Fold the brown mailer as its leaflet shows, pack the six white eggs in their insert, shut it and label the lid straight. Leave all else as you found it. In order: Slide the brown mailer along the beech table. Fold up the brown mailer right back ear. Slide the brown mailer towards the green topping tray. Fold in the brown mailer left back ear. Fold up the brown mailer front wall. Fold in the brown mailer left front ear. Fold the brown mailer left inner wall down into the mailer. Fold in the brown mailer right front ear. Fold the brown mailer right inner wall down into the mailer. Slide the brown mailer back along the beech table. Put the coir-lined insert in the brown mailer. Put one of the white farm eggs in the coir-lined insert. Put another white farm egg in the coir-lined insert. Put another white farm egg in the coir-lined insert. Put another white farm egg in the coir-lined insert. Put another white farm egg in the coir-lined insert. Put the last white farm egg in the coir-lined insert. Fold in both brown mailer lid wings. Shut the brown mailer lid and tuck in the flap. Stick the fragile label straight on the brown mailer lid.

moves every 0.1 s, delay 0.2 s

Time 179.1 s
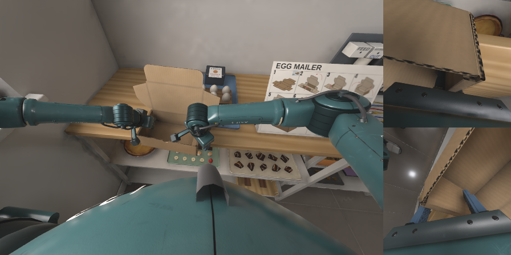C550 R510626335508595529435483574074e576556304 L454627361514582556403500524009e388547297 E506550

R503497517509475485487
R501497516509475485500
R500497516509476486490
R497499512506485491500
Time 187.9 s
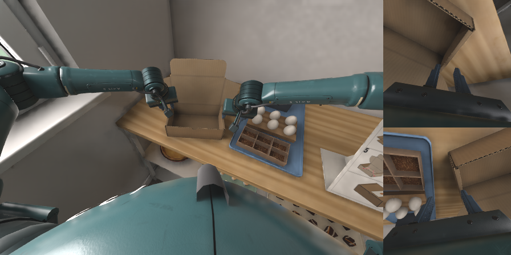C550 R546611353505591542402496521069e603535293 L475608368505590543403514481033e406542311 E506550

R537494463482514505500 L488484494484476487500
R536494463482513505500 L488485494485476487500
R533494466483512505500e520497474 L488485495485476486500
R520496478489508503500 L488484495484476486500
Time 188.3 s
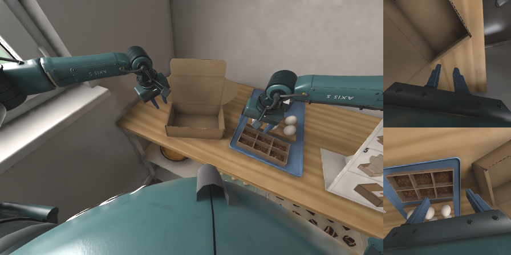C550 R562608337504599517409497541087e615533282 L469601365512597522421523444030e402541308 E506550

R507499492495503501500 L488483495484476487500
L488483495484476487500e489496492
L489484495485476487500
L489483496485477487500
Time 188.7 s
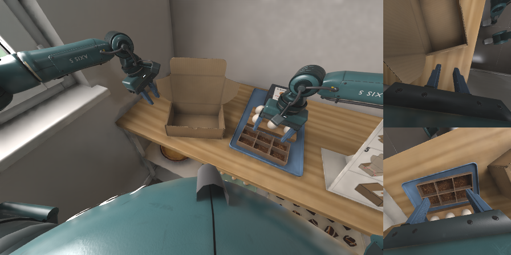C550 R571606327500600500414499552087e621531274 L464593363527596506452519414030e397541305 E506550

L490484496485478487500
L494490498491486492500
hold
hold
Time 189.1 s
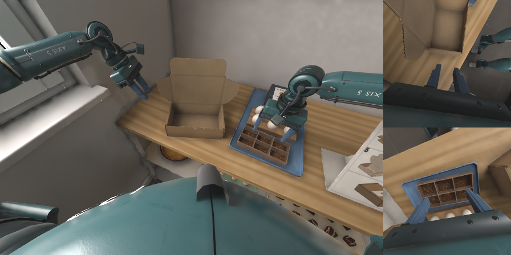C550 R571606327500600500414500552087e621532275 L459586361545589497487503401030e392541301 E506550

hold
hold
hold
R501500499 L500500499
L500500498
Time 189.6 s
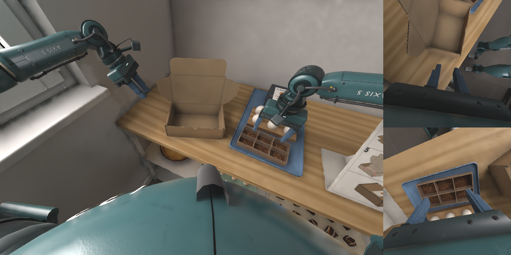C550 R571606327500600500414500552087e621532275 L459585361547588497492501400030e391541300 E506550

L500499498
hold
hold
hold
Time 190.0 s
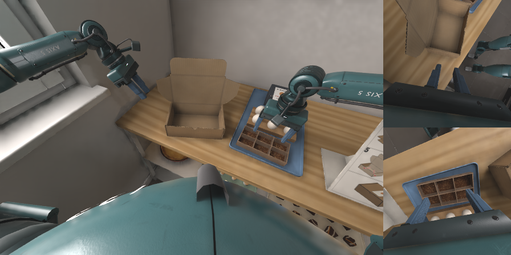C550 R571606327500600500414500552087e621532274 L459585360547588497491501400030e391541300 E506550

R501519499500500500497
R501537499
R501539499
R501532499500500500497
R501526499
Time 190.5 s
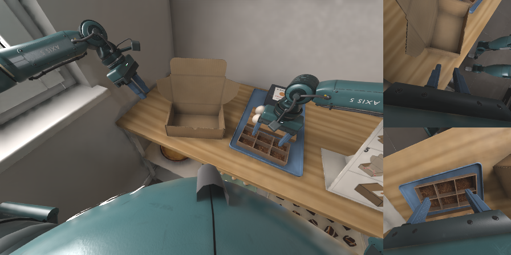C550 R571614327500600499414500552084e621535275 L459585360547588497492501400030e390541300 E506550

R500521500501500500500
R499512500
R500504500
hold
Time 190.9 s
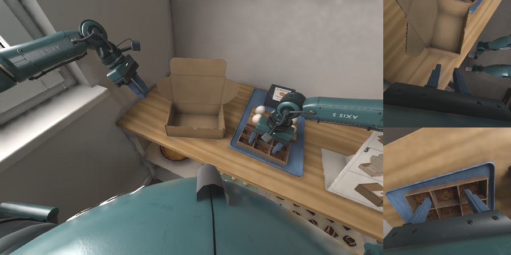C550 R571626326500600500414500552081e619540277 L459585360547588497492501400030e390541300 E506550

R500500500500500500497
hold
R500500500500500500497
R500500500500500500497
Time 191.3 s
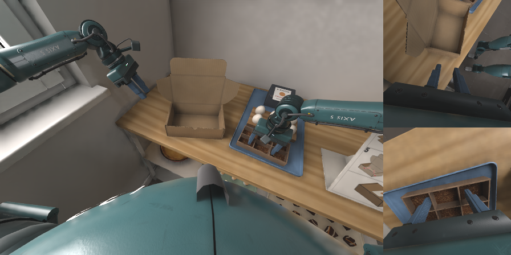C550 R571627326500600500414500552080e619541277 L459585360547588497492501400030e390541300 E506550

R500500500500500500497
R500500500500500500497
R500500500500500500497
R500500500500500500497
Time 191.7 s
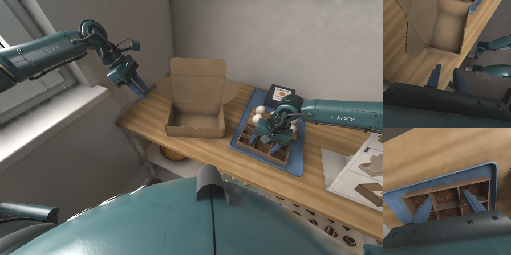C550 R571627326500600500414500552074e619541277 L459585360547588497492501400030e390541300 E506550

R500500500500500500497
R500500500500500500497
R500500500500500500497
R500500500500500500497
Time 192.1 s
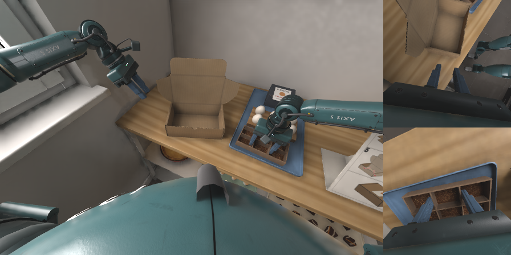C550 R571627326500600500414500552068e619541277 L459585360547588497492501400030e390541300 E506550

hold
R500500500500500500497
hold
R500500500500500500497
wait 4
R499477500
R497455501500499500500e503479495
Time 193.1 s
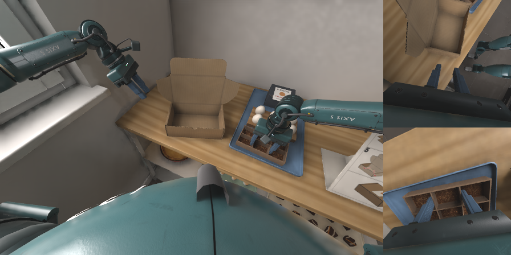C550 R571627326500600500414500552064e619541277 L459585360547588497492501400030e390541300 E506550

R491448504500495500500e500475498
R484454508500492500500
R474467515500489500500
R465481520500487500500
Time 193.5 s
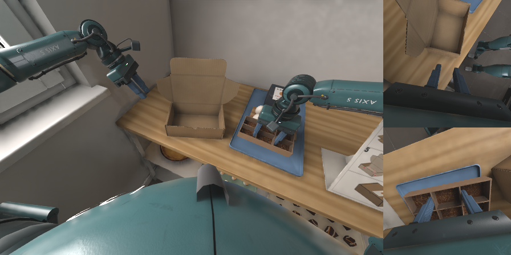C550 R569609328500600500412500548064e620533276 L459585360547588497492501400030e390540300 E506550

R458491524499486500500
R455496526500486500500
R454499527500486500500
R454499526500486500500e457500529
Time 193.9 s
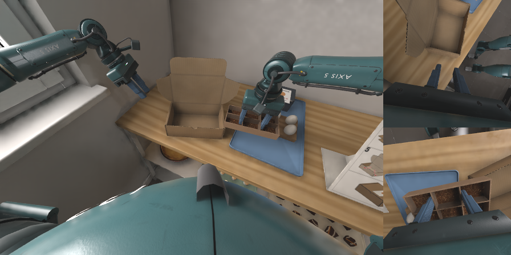C550 R553601337500600500404500529064e610530287 L459584360546588497492501400030e390541300 E506550

R453499524501488500500
R453499522501490500500
R450501518500494501500
R449502513
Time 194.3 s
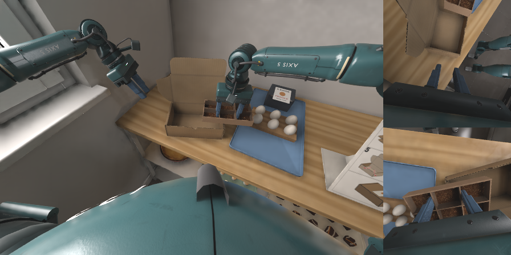C550 R533601348500600500401500510064e592530300 L459585360546589497492501400030e391541300 E506550

R451506510501499500500
R456512509 L500500500
R469527506
R481540504
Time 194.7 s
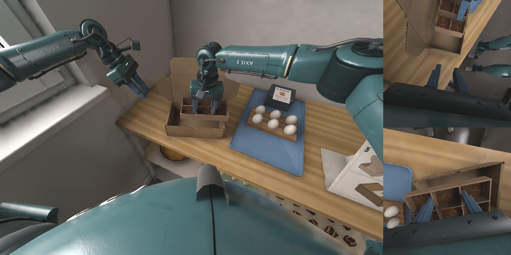C550 R511603354500600499400500506064e571534307 L459585360546588497492501400030e391541300 E506550

R492544502
R498540501
R500530500
R500520500
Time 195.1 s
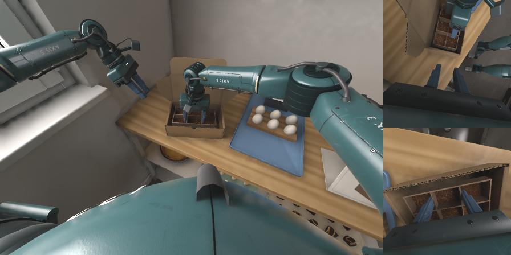C550 R504619355500600499400500506064e559543308 L459585360546588497492501400030e391541300 E506550

R501510500
hold
R500500500
hold
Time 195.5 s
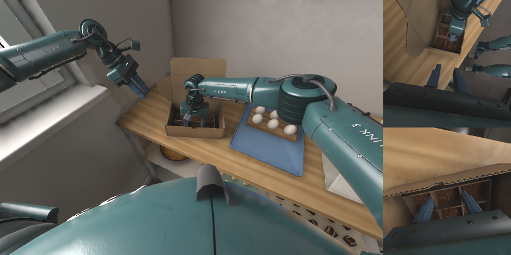C550 R504627355500600500400500506064e558549308 L459585360547588497492501400030e391541300 E506550

R500500500500501500508
hold
R500500500500500500500
hold
R500497500
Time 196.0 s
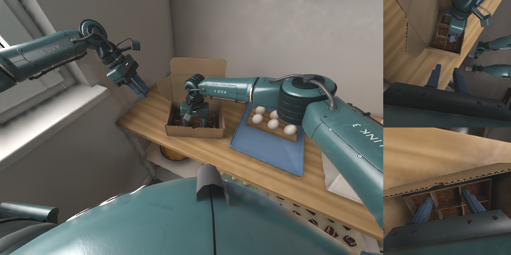C550 R504627355500600500400500507072e558549308 L459585360547588497492501400030e391541300 E506550

R503480500501501500500
R507463501502502500497
R517456501505504499500e525466500 Le500500501
R530460501507506498497
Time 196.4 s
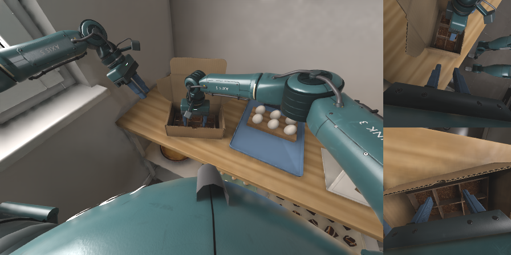C550 R505621355500600501400500508072e559547308 L459585360547588497492501400030e391541299 E506550

R545475502507506498500
R557489503506505499497
R562497504505505499500
R563498504505505498497
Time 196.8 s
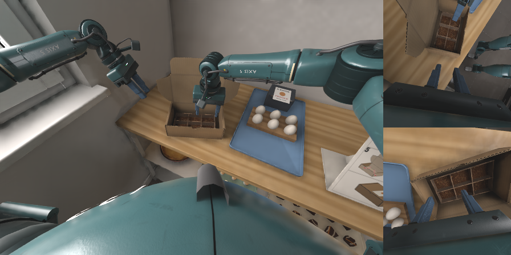C550 R520607356502599511401501515063e574534306 L459585360547588497492501400030e391541300 E506550

R561499503506505498500
R562499503506506499500
R563498503506506499500e538494475
R561499503506505498500
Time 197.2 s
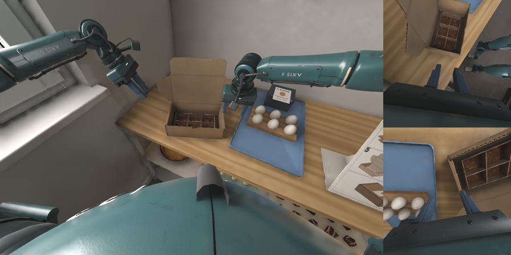C550 R547606357505598520403501523060e594531298 L459585360547588497492501400030e391541300 E506550

R551506503508506498500
R539511503508507498497
R521509502505505498500
hold
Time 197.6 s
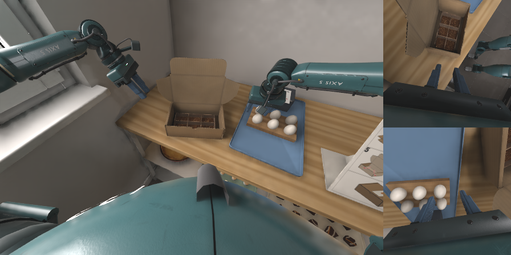C550 R571608358510595529405500532060e609531288 L459585360547588497492501400030e390541300 E506550

R500500500
hold
hold
hold
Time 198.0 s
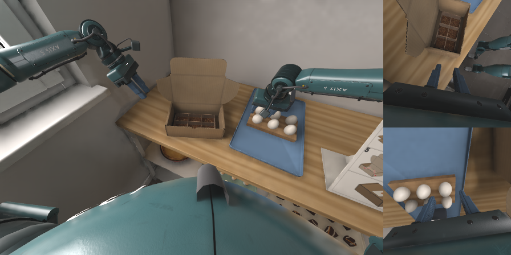C550 R575609358512594532406500535057e612532285 L459585360547588497492501400030e391541300 E506550

hold
R502517506
R504532511
R505534511500500500500
R504526509
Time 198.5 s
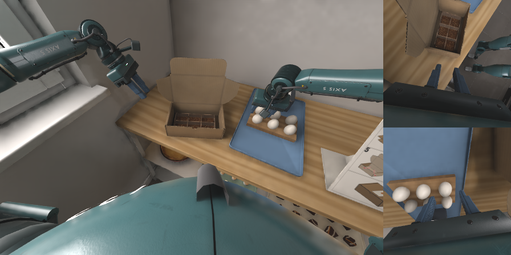C550 R575612360512594532406500535057e611533286 L459585360547588497492501400030e391541300 E506550

R502514504
hold
R500500500
R500500500500500500497
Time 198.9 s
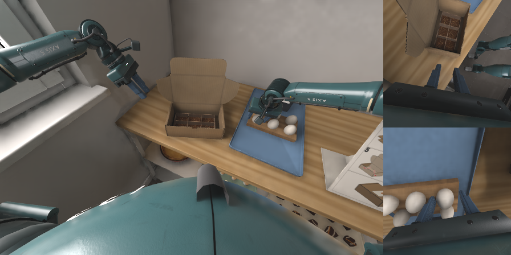C550 R576623363512594532406500535057e608539289 L459585360547588497492501400030e390541300 E506550

hold
R500500500500500500497
hold
R500500500500500500497
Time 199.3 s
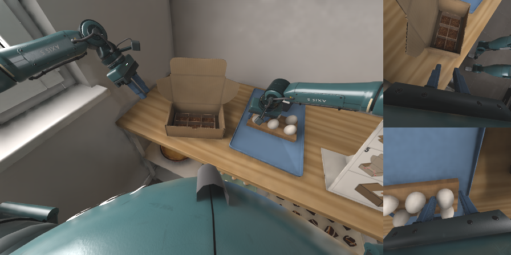C550 R576623363512594532406500535054e608539289 L459585360547588497492501400030e390541300 E506550

hold
R499500500500500500497
hold
R499500500500500500497
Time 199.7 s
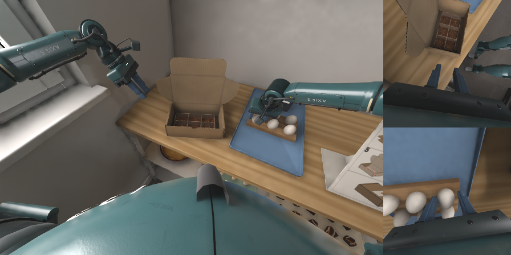C550 R577623363512594532406500535049e608539289 L459585360547588497492501400030e390541300 E506550

hold
R500500500500500500497
hold
R500500500500500501497
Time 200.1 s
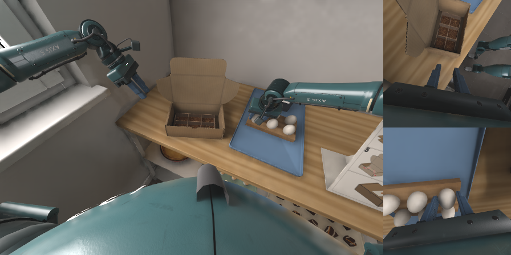C550 R577623363512594532406500535043e608539289 L459585360547588497492501400030e390541300 E506550

hold
hold
hold
R499480500
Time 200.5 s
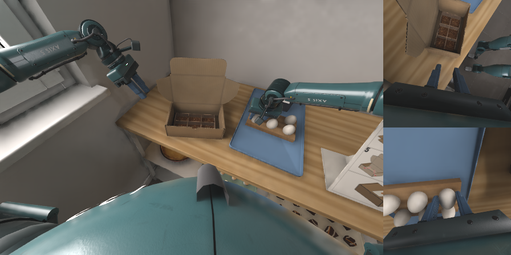C550 R577623363511594532406500535040e608539289 L459585360547588497492501400030e390541300 E506550

R497461500500498500500
R488453501501494500500
R476458501500491499500e495479502
R457474502500492499500e482484513
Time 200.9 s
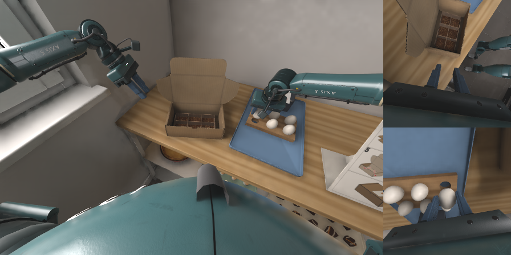C550 R575612363511594532405499533040e610536288 L459585360547588497492501400030e391541300 E506550

R441490503500493500500e471493522
R434498503500494500500e463498526
R434499504500495500500e459499525
R433499503500495500500
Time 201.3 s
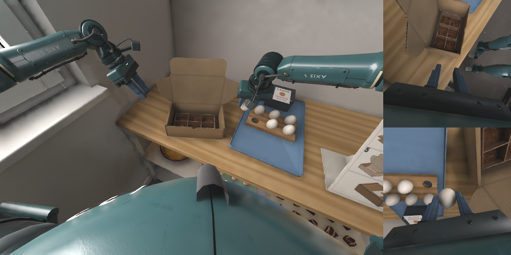C550 R555603364507594534402500521040e603529292 L459585360547588497492501400030e391541300 E506550

R433498503500495500500
R433499503500494500500
R435502503500494500500
R448515502500496500500
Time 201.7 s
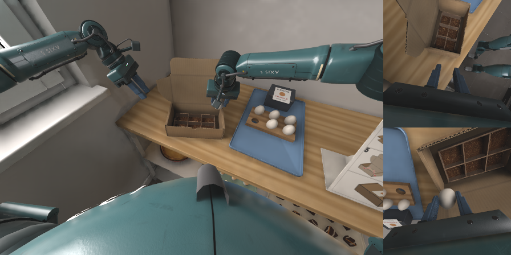C550 R526603366505594534401501514040e584530303 L459585360546589497492501400030e391541300 E506550

R461530502
R479540502501499501500
R494541501
R501534501
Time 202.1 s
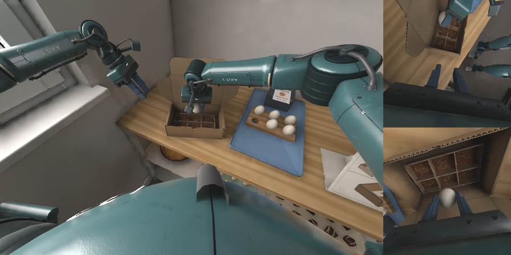C550 R505611367504594534400501509040e564536308 L459585360546588497492501400030e391541300 E506550

R501524500
R500512500
hold
R501503500
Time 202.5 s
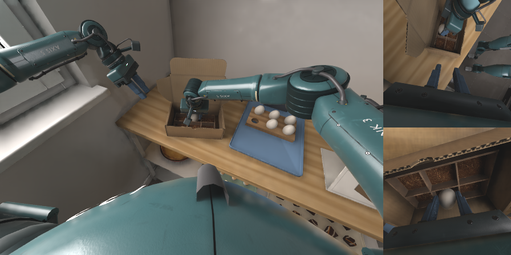C550 R504624367503594534400500508040e560545308 L459585360547588497492501400030e391541300 E506550

hold
R500500500
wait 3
R500501500500500500510
hold
hold
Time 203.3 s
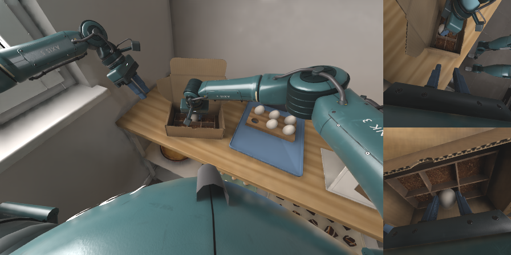C550 R504624367503594534400500508040e560545308 L459585360547588497492501400030e390541300 E506550

hold
R501500501
R503487500
R507470499500501499508
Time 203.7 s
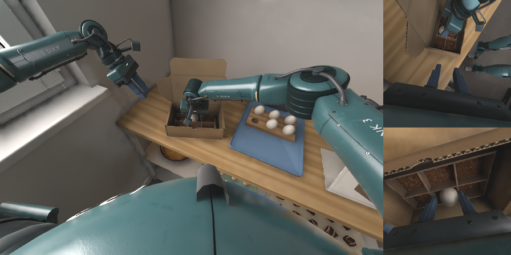C550 R504624367502594534400500508050e560545308 L459585360547588497492501400030e391541300 E506550

R517461497500504499500
R530463495500506500500
R544475492500506500500
R554490489499506500500
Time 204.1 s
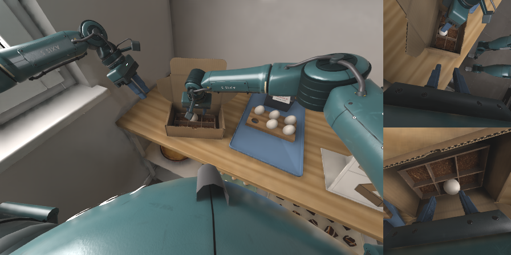C550 R508614366504594534401501511058e565538308 L459585360547588497492501400030e391541300 E506550

R559498487499505500500
R560498487500505500500
R560499486500505500500
R560499486500505500500
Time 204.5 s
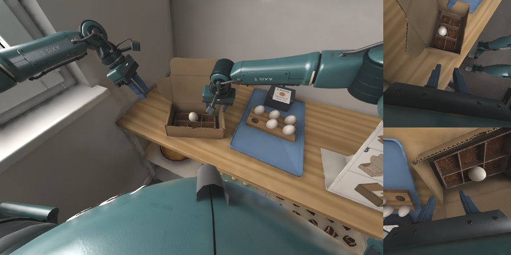C550 R530607362507594534402500519058e585531303 L459585360547588497492501400030e390541299 E506550

R560499487500505500500e542495471
R559499487499505499500e537495470
R559499488499505499500e535500468
R559501488499505500500e532502467
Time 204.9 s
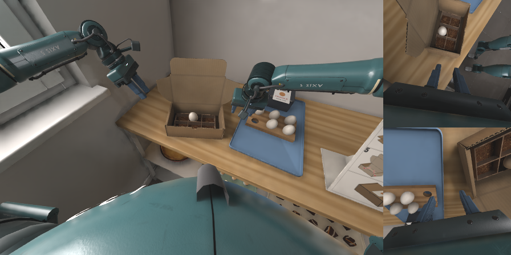C550 R556606356509594534404499526058e605530291 L459585360547588497492501400030e390541300 E506550

R559506491500505500500e528504468
R557511494500504500500e523507471
R539509496500503500500e514505481
R516503499
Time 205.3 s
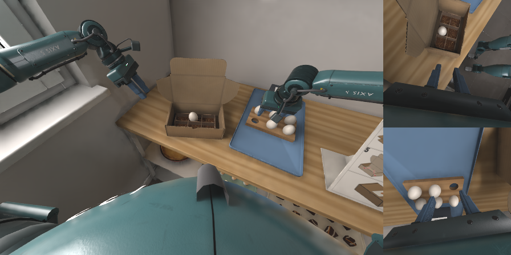C550 R582607351511594533406500533058e619530277 L459585360547588497492501400030e390541300 E506550

R501500500
hold
hold
hold
